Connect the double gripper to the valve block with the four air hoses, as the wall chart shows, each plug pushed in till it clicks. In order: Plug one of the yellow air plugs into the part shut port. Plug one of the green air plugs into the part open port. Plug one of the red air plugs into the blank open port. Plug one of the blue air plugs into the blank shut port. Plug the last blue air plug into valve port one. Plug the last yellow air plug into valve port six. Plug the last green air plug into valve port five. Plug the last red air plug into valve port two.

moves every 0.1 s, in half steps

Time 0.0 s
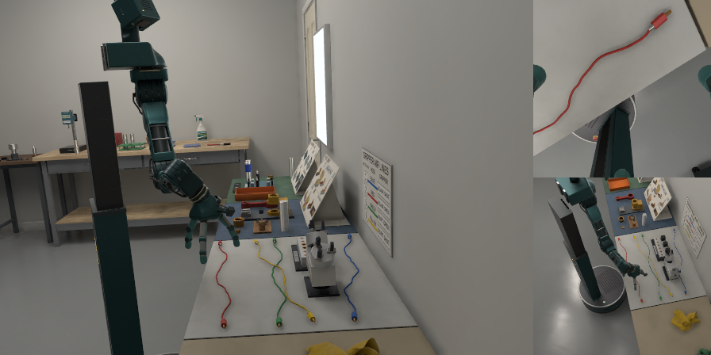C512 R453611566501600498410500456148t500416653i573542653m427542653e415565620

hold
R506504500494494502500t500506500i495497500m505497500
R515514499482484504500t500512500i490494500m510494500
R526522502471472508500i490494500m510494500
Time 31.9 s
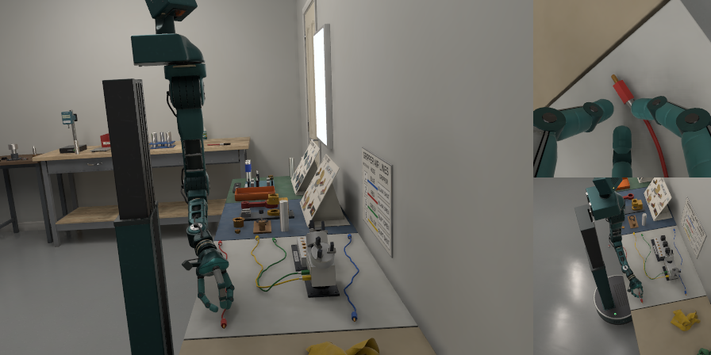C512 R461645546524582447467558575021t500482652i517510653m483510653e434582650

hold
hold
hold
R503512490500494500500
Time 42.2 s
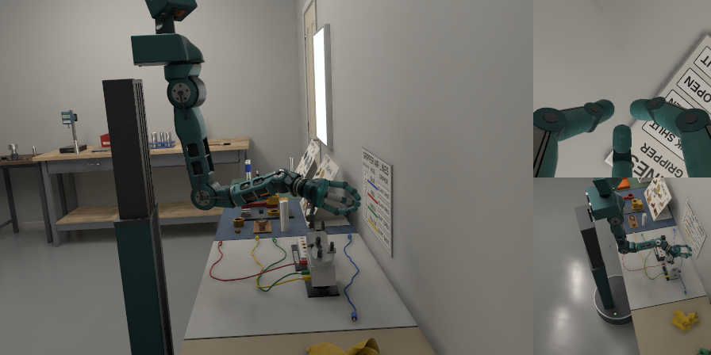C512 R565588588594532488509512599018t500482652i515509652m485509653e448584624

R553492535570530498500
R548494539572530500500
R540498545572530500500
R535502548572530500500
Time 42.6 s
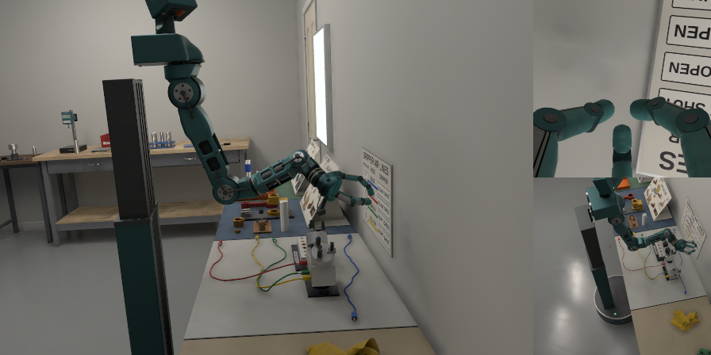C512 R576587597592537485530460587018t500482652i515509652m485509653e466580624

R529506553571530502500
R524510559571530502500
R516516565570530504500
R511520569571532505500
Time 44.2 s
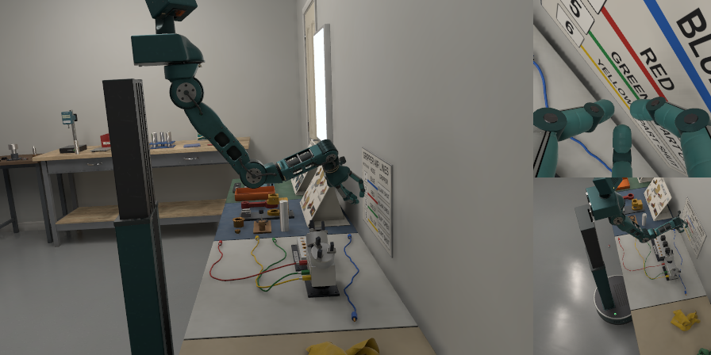C512 R579604662561578513535487407018t500482652i515509652m485509653e485570631

R495506571560538531500
R494504569559538533500
R494504566559538533500
R493504565558538535500
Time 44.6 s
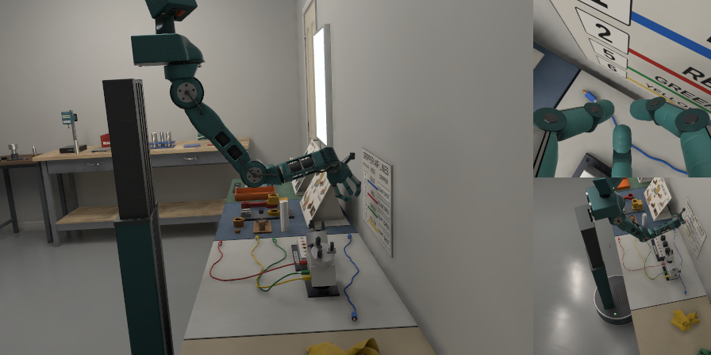C512 R577605678547582533504535406018t500482652i515509652m485509653e486570633

R493502558552534534500
R492500550545530531500
R494500539536522526500
R496500528525514517500
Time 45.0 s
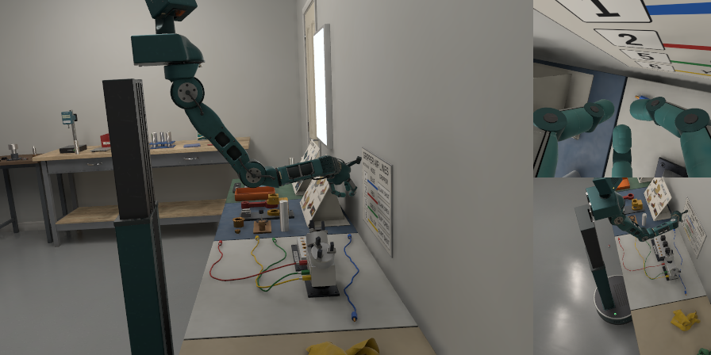C512 R575605690537578551473561425018t500482652i515509652m485509653e484570635

R499500513512508509500
hold
R500500500
hold
hold
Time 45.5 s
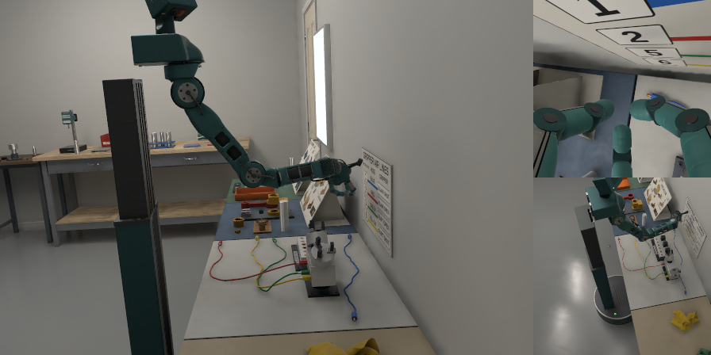C512 R575605692536577553468564430018t500482652i515509652m485509653e484570635

R500506500e500508500
R500518500e500518500
R500530500e500530500
R500540500e500538500
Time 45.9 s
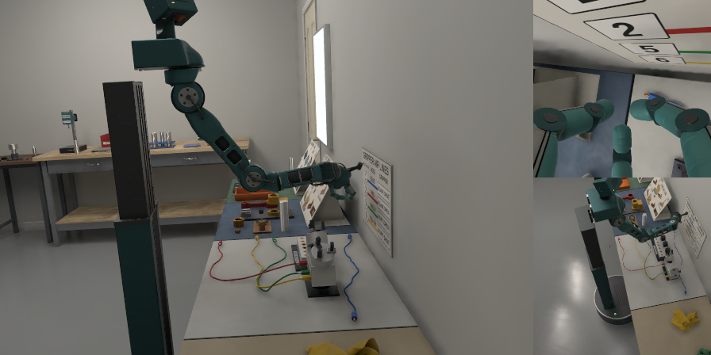C512 R575610692536577553468564430018t500482652i515509652m485509653e484574635

R500552500e500542500
R500550500e500542500
R500542500e500542500
R500542500e500542500
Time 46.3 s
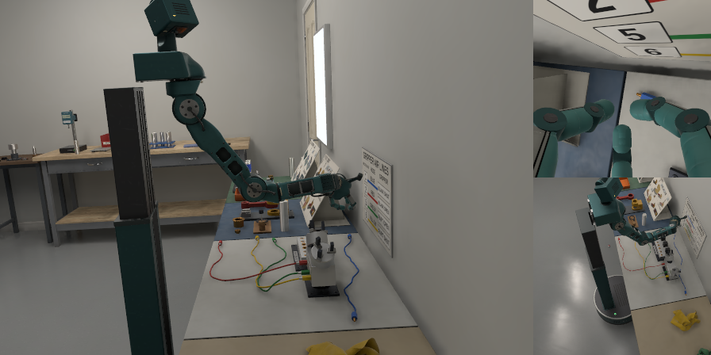C512 R575620692536577553468564430018t500482652i515509652m485509653e484583635

R500544500e500542500
R500542500e500542500
R500538500e500542500
R500538500e500542500
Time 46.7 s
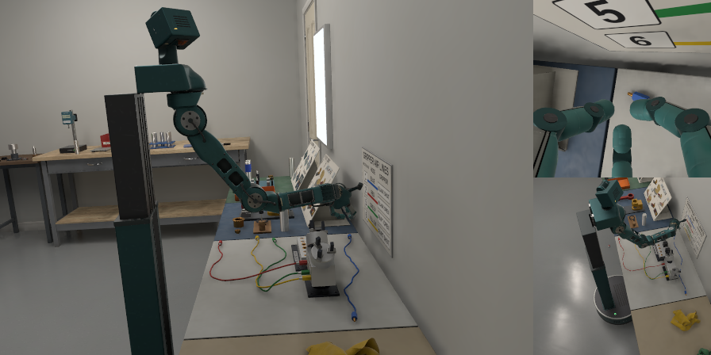C512 R575629692536577553469564430018t500482652i515509652m485509653e484592635

R500542500e500542500
R500544500e500542500
R500542500e500542500
R500540500e500542500
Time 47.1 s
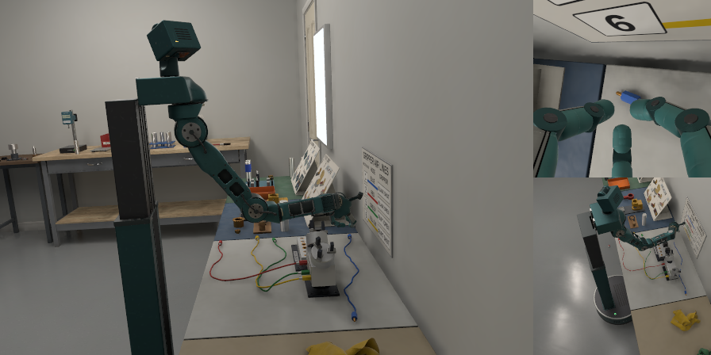C512 R575638692536577553468564430018t500482652i515509652m485509653e484601635

R500540500e500542500
R500536500e500542500
R500526500e500540500
R500512500
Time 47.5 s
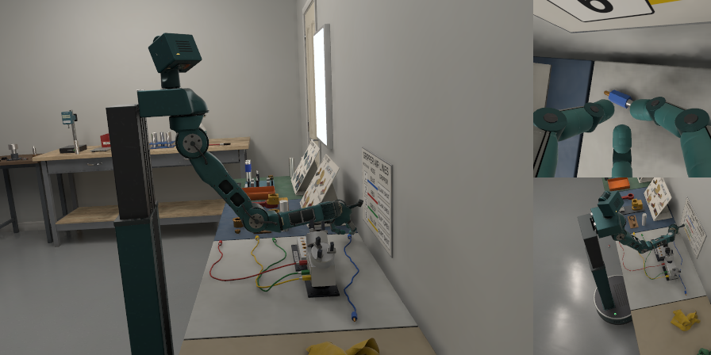C512 R575645692536577553469564430018t500482652i515509652m485509653e484610635

R500504500
hold
hold
hold
R507512510502504499500
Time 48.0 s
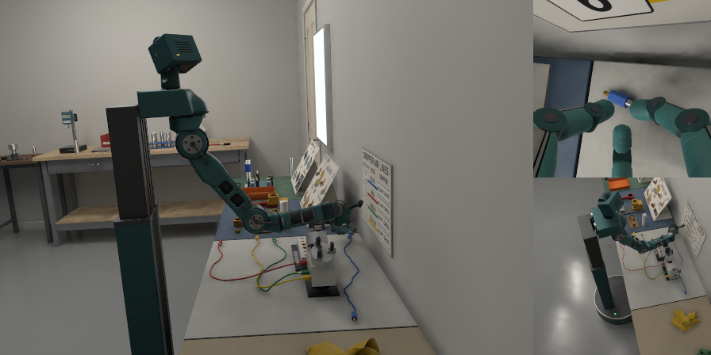C512 R575645692536577553469564430018t500482652i515509652m485509653e484611635

R513524518502508499500
R512530516500508500500
R508528511
R505522506
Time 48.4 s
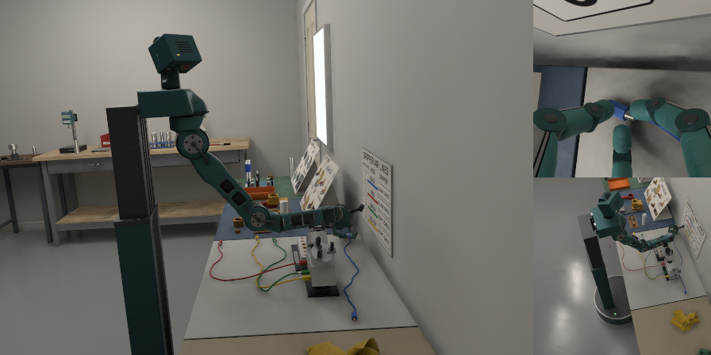C512 R577651695538576552465564431018t500482652i515509652m485509653e486609637

R501516502502502499500
hold
hold
hold
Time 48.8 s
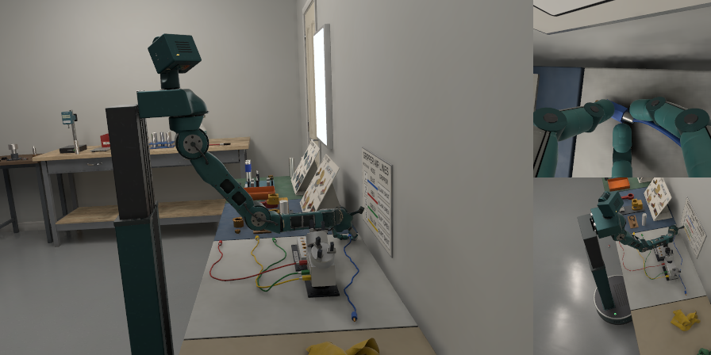C512 R577653695539576552465565432017t500482652i515509652m487508652e486609638

Ri493496500m500500501
Ri486492492m504498501
Rm513492492
Ri487492492
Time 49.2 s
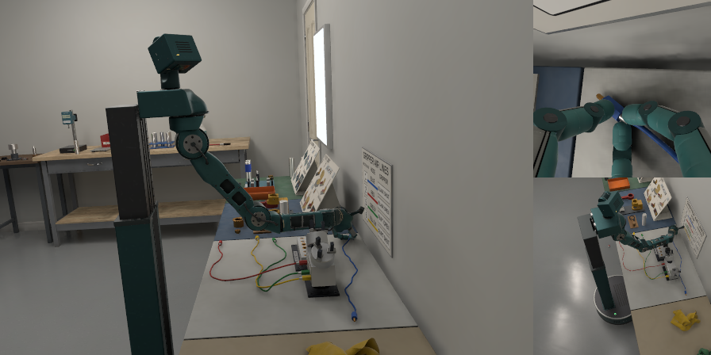C512 R577653695539576552465565432009t500482652i507504649m489506652e486609638

Ri487493491
hold
hold
Ri488493491
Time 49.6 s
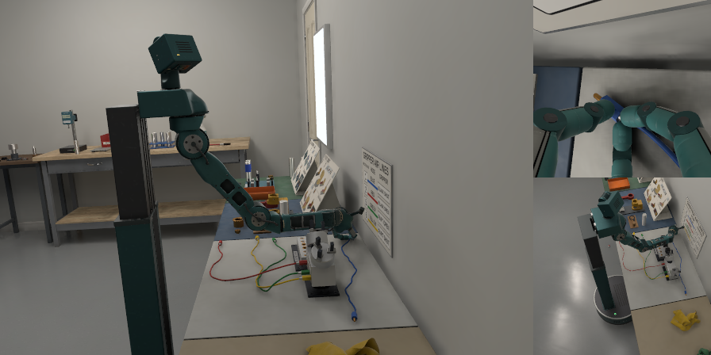C512 R577653695539576552465565432008t500483652i507504648m490506650e486609637

hold
hold
R500478500
R498454497
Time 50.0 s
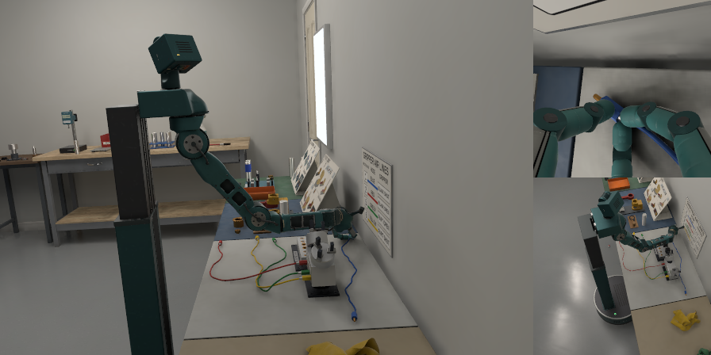C512 R577651695539576552465565432008t500483652i506504648m490506650e485610637

R484432482502496499500
R470418465504494499500
R459410451507494500500
R452410441507494500500
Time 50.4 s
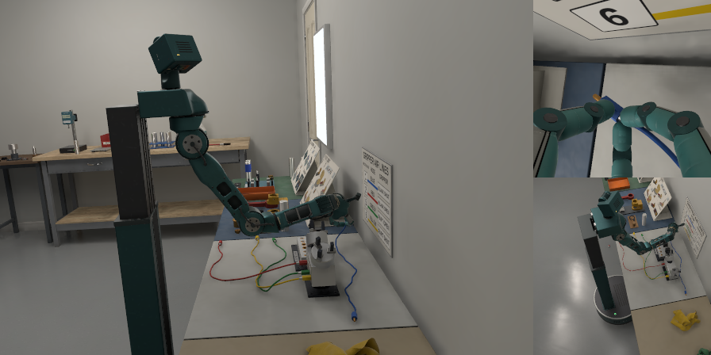C512 R572635689538574556468567433008t500483652i506504648m490506650e480614633

R449414433508496501500
R449418431510500503500
R447422425511502505500
R445428419512504506500
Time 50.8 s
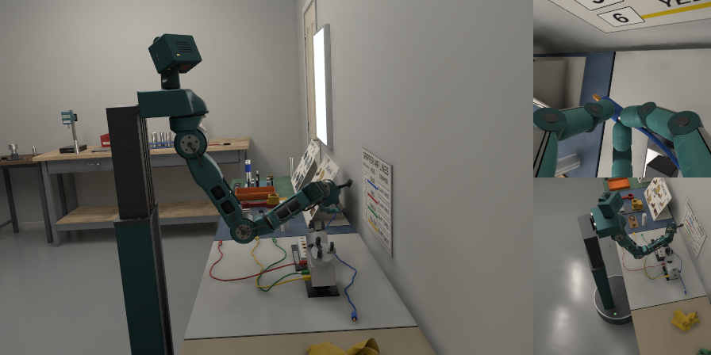C512 R561617674537571560467571437008t500483652i506504648m490506650e474617626

R443434413514506505500
R443440413515506504500
R442444411516508501500
R441448409516508501500
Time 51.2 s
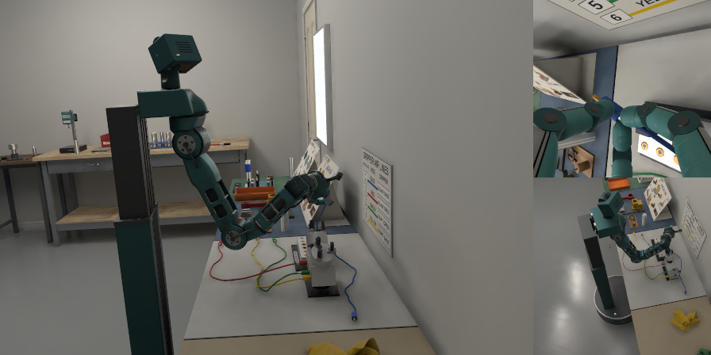C512 R550604658539566565463575446008t500483652i506504648m490506650e468619619

R439454406513510501500
R436458403513512501500
R433466402511514502500
R431476402510518503500
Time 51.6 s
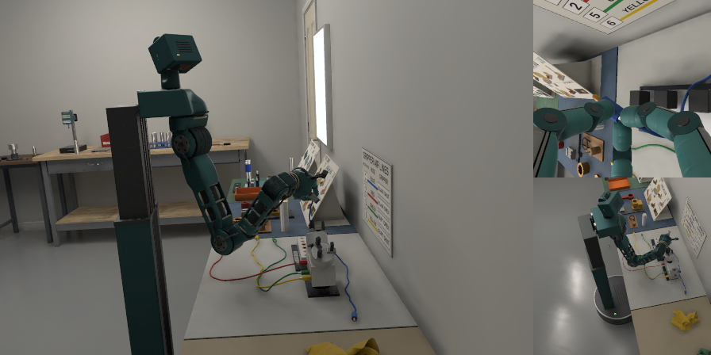C512 R537595637545559567459580457008t500483652i506504648m490506650e461621612

R431490402510522503500
R430506405509524506500
R430526408508528511500
R433546412508534514500
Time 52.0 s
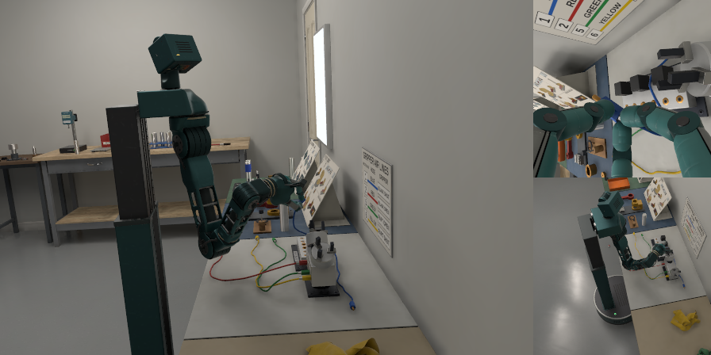C512 R520595614555556561448581473008t500483652i506504648m490506650e450623610

R439564423509540518500
R444580434508544521500
R457596445505548526500
R471604457498552531500
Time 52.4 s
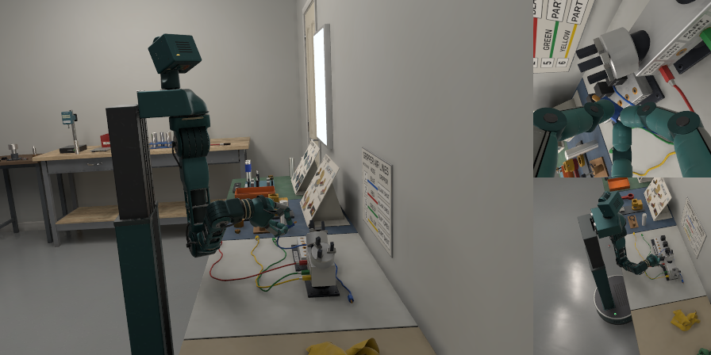C512 R509611599564562546431573497008t500483652i506504648m490506650e439625622

R487598472485556533500
R502584486474552532500
R516570495468538524500
R524560499468522514500
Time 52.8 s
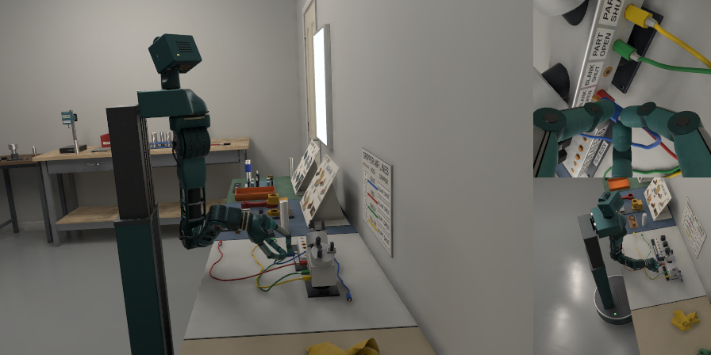C512 R509630594559580512420558514007t500482652i506504648m490506650e428624639

R523552501478510507500
R514544499
R507526500
R503510500
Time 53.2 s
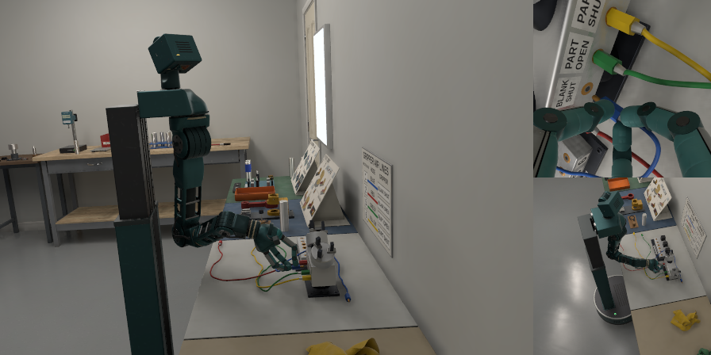C512 R512639594557582502418557512007t500482652i506504648m490506650e423623642

hold
hold
hold
hold
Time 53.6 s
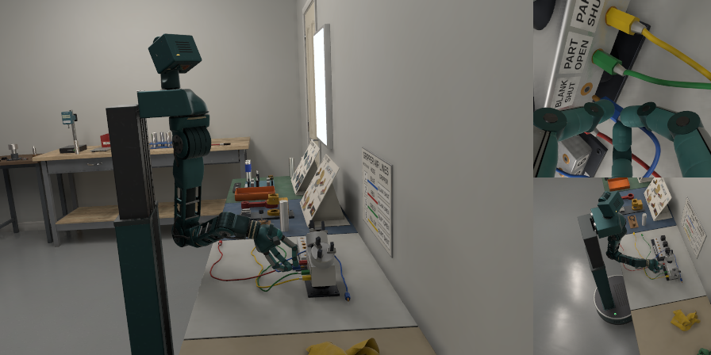C512 R512640594557582502419557512007t500482652i506504648m490506650e423623642

hold
hold
hold
hold
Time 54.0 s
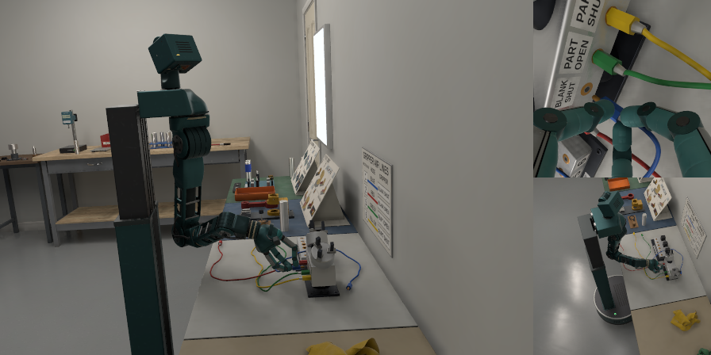C512 R512640594557582502419557512007t500482652i506504648m490506650e423623642

hold
hold
hold
hold
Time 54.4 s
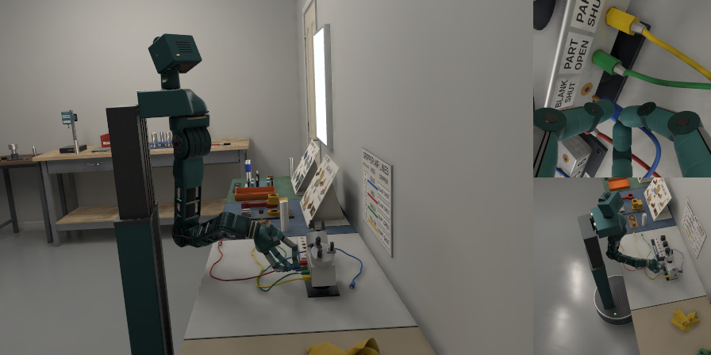C512 R512640594557582502419557512007t500482652i506504648m490506650e423623642

R507500500500504503500
R514498499499506506500
R516498501499504506500
R510498500
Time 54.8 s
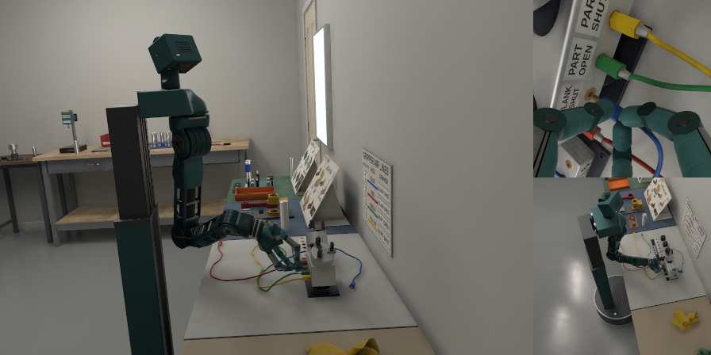C512 R514639594555584500417554514007t500482652i506504648m490506650e423623639

R508500501
R508500501
R510500500
R510500500
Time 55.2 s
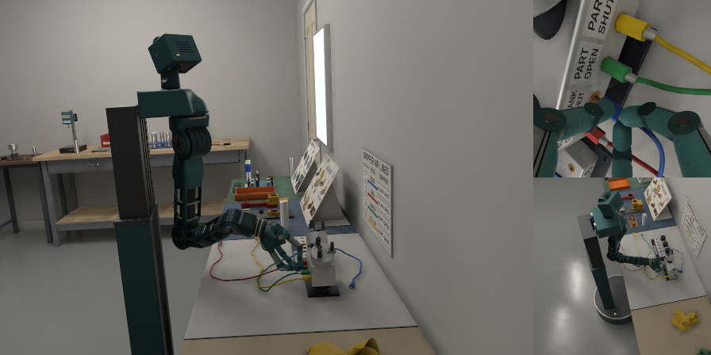C512 R516639594555584500417554515008t500482652i506504648m490506650e424623638

hold
hold
hold
R513500501
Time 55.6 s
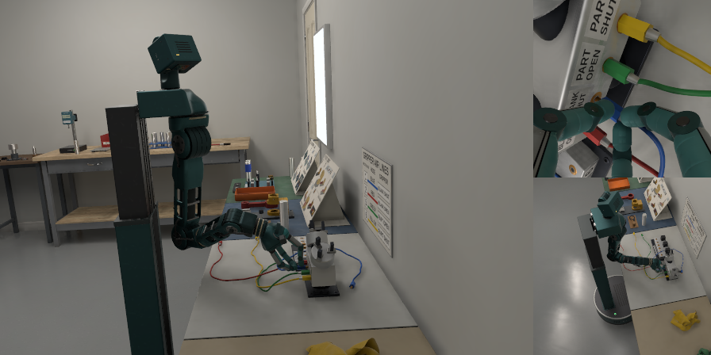C512 R516639594554584500417554514008t500482652i507504648m490506650e424624637

R522500499
R524500499
R527500500
R532500499
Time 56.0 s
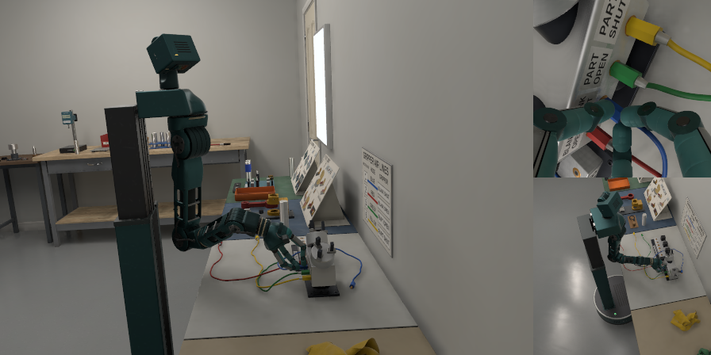C512 R519639594554584500417554514008t500483652i507504648m489506650e425624635

R529502499
R529500499
R526498498
R517500500
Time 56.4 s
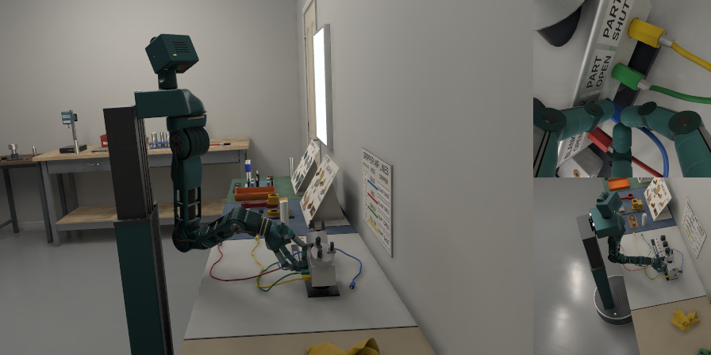C512 R519639594553585500416553514009t500483652i507504648m489507649e426624634

R507500500
R500500500
R493500500
R493500500
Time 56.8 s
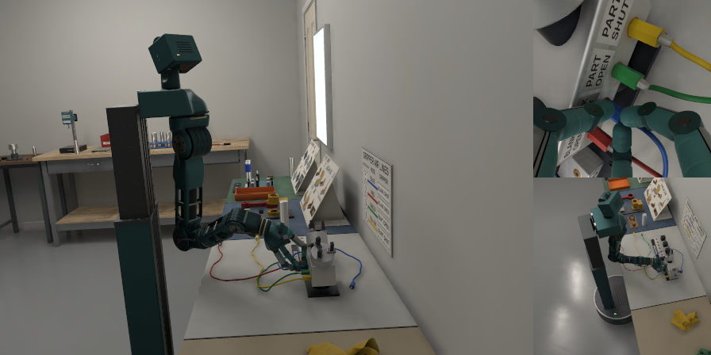C512 R519639594554584500417554514008t500482652i507504648m489506649e425624636

hold
hold
R496500501t500494500i516509505m489506503
Ri519511505m487507504
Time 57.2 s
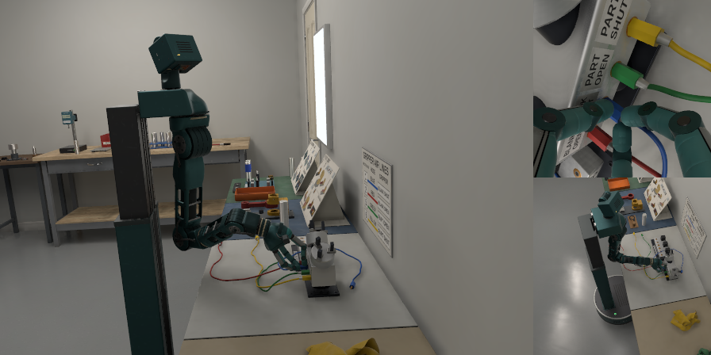C512 R519639594555584500417554514014t500480652i510506649m487507650e425624636

Ri521512506m485508504
Ri509505502m493504502
R496490498i499500500m499500500
R486470495
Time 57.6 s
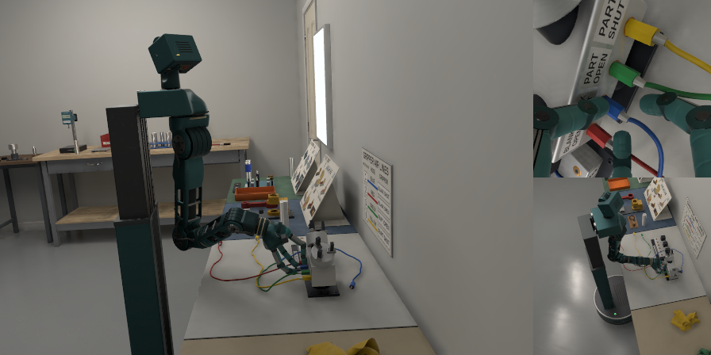C512 R517638594555584500417554514034t500477652i523513653m478513653e425624636

R479456475493500500500i496498499m502499499
R478456439481498504500
R481462410469494508500
R484468390461490511500
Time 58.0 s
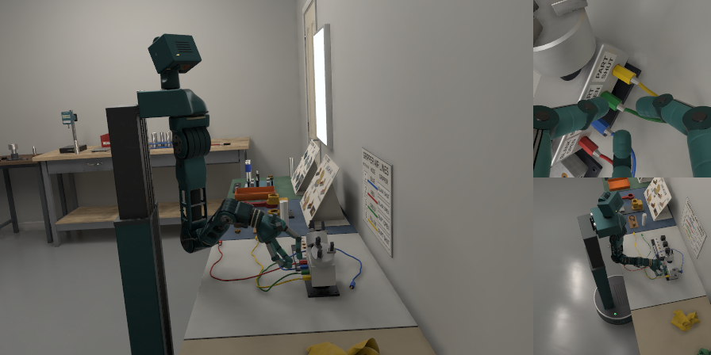C512 R513629579552584487415553503031t500477652i521512652m479512652e432625632

R489472384453484514500
R496470384450478517500
R508466385445472520500
R519464387443468524500
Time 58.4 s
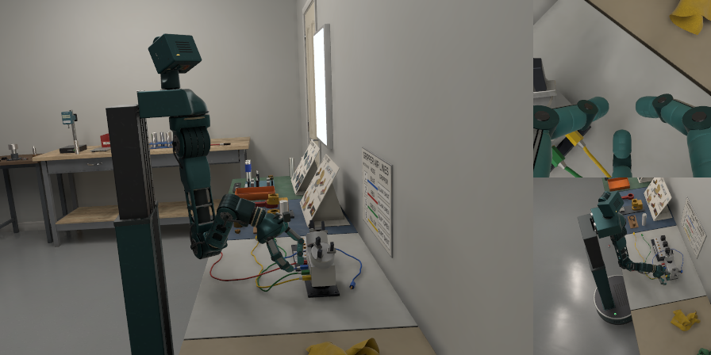C512 R513622553546581464412536469030t500477652i521512652m479512652e444624615

R535466395443462527500
R552468405442458530500
R568472420444456531500
R580474434445454533500
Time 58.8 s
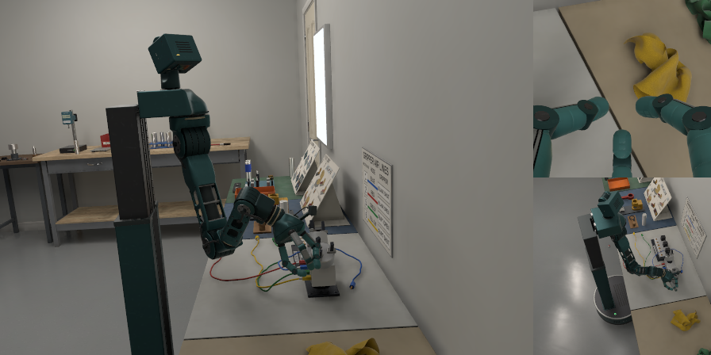C512 R525615533543571445424496435030t500477652i521512652m479512652e457618596

R587476446446454535500
R591480458447454536500
R593484471450452537500
R594488483450452537500
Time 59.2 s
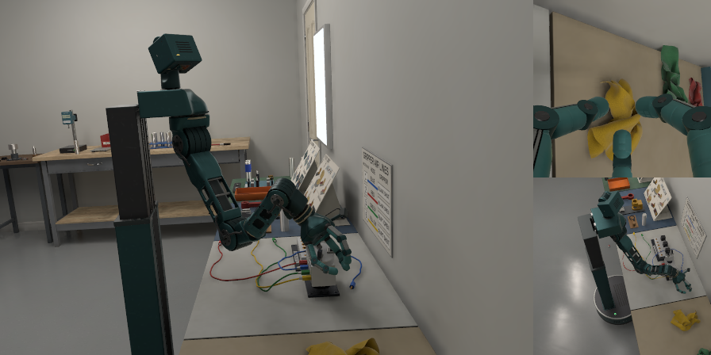C512 R545611524547560435457452424030t500477652i521512652m479512652e472608587

R590492494451452538500
R584496503451450538500
R577500513452450540500
R571504522454452541500
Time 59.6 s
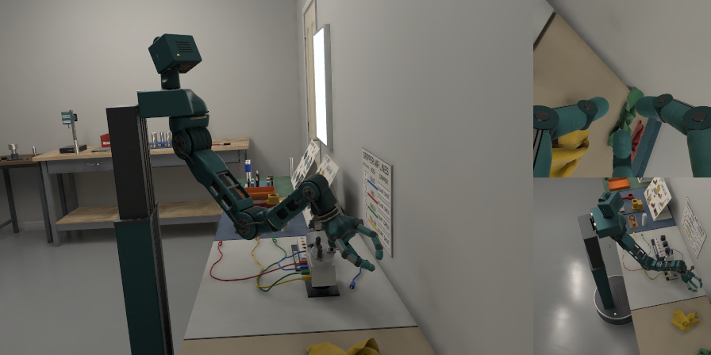C512 R563610525555551434502420440030t500477652i521512652m479512652e485600587

R561506529456452542500
R556508536458450544500
R549508543459450545500
R544508547461450546500
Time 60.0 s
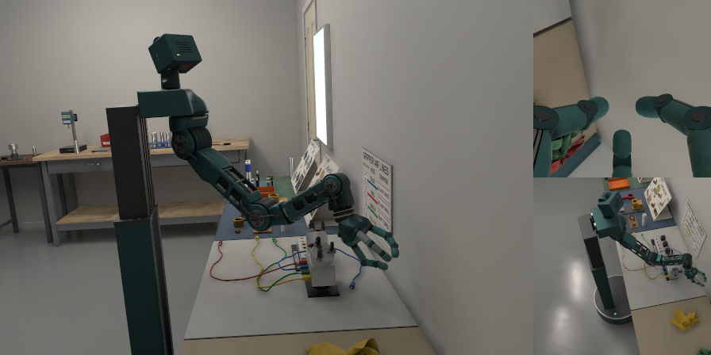C512 R575612534562550440547415477030t500477652i521512652m479512652e494595593

R538510552463450547500
R533510555464452549500
R527512560465452550500
R520512565468452551500
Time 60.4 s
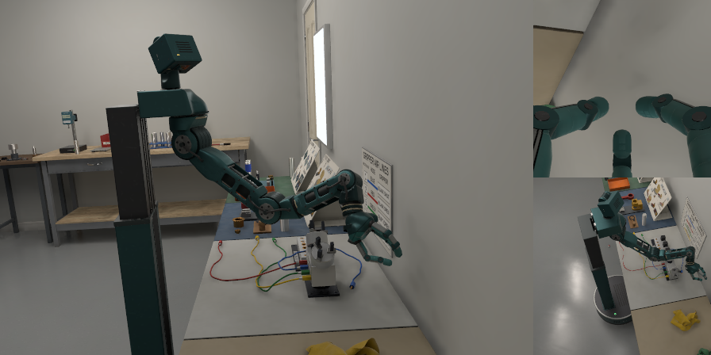C512 R581615546563559449575437520030t500477652i521512652m479512652e500592600

R514514567470450554500
R508514568471452556500
R503516572474452556500
R497518574477452557500
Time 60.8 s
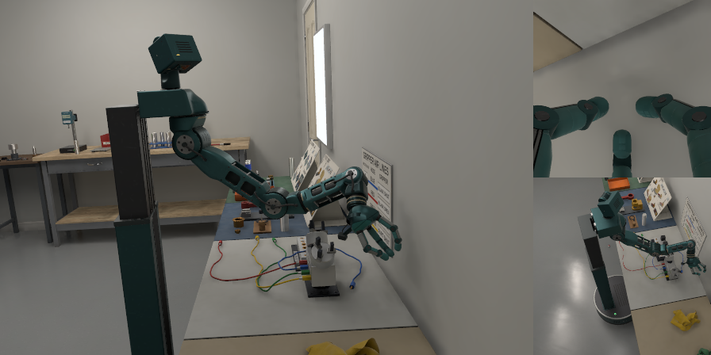C512 R583619561552573457578478558030t500477652i521512652m479512652e504591609

R487520574478452558500
R480522574481454561500
R473528572483454562500
R465532570487454564500
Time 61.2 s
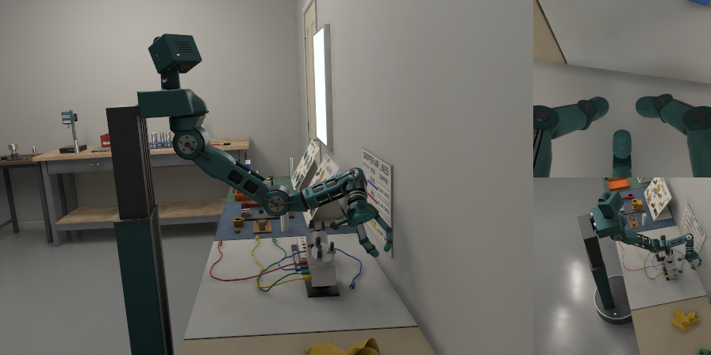C512 R577624577530587460553519583030t500477652i521512652m479512652e505592619

R455536568490456564500
R450538567490458564500
R449546559492460560500
R451554548495466554500
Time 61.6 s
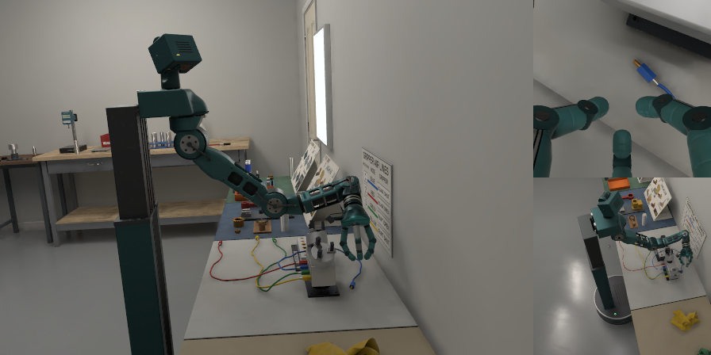C512 R566634591500591459511541591030t500477652i521512652m479512652e502595627

R464554532497476537500
R483552515497488517500
R495538504
hold
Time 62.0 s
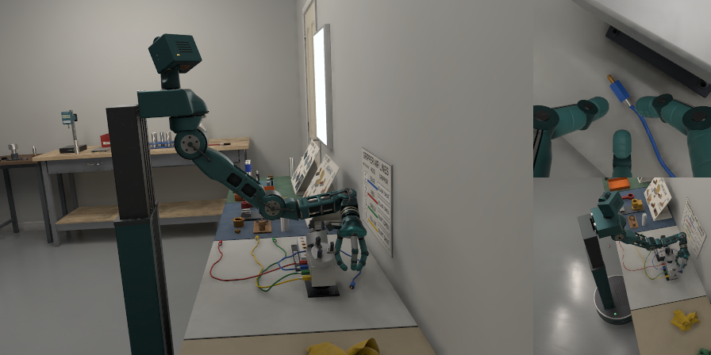C512 R562643594493590457499543590030t500477652i521512652m479512652e500598630

hold
hold
R500500500
R502504499
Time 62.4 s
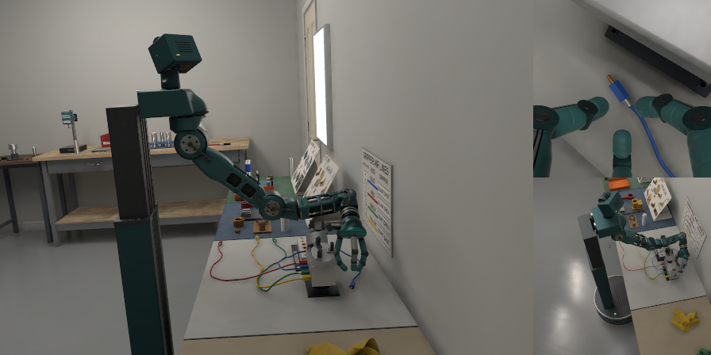C512 R562643594493590457499543590030t500477652i521512652m479512652e500598630

R502516489503504500500
R503530480503508500500
R502538479500508500500
R503538483500506500500
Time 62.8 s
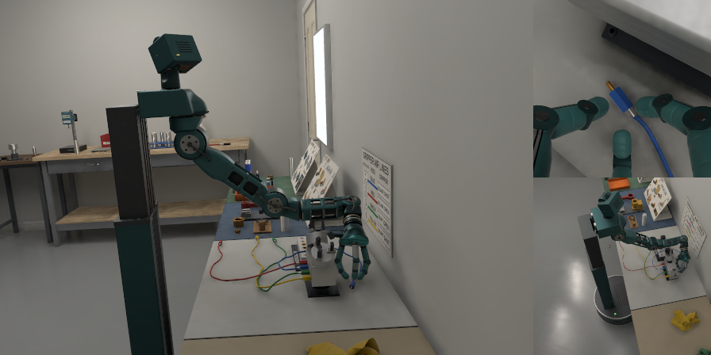C512 R562650590490590458503542591030t500477652i521512652m479512652e502595628

R502530489
R500518497
R498510501m500500501
hold
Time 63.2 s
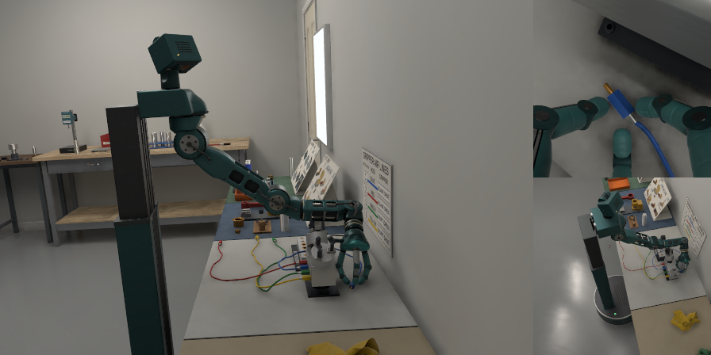C512 R562652589491591459504542591028t500477652i520512652m482511651e504593627

hold
Ri492495499m501499501
Ri486492493m507496501
Rm510494496
hold
